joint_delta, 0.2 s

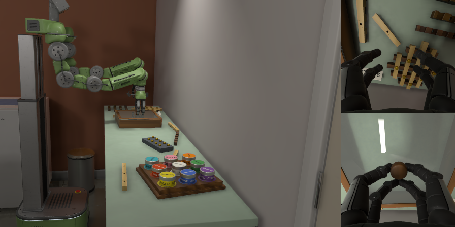R joints -10 12 56 40 128 138 43, 582 -106 74, 0 0 -100, -9 100 0, 18, tips 19 -16 145, 18 18 145, -18 5 146, -18 -4 146. L joints 0 11 72 28 56 -143 -23, 584 199 128, 0 0 -100, -19 98 0, 67, tips 19 41 147, 18 -41 147, -18 -41 147, -18 41 147. Torso joints 724. Base. Camera 406 -2165 515, 18 96 -21, 98 -17 4

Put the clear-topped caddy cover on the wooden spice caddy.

R501499504498497504496485t500525487i500463480m500465475r500536474 L500499501500500500500499t500500500i500500500m500499501r500501500 B500500500
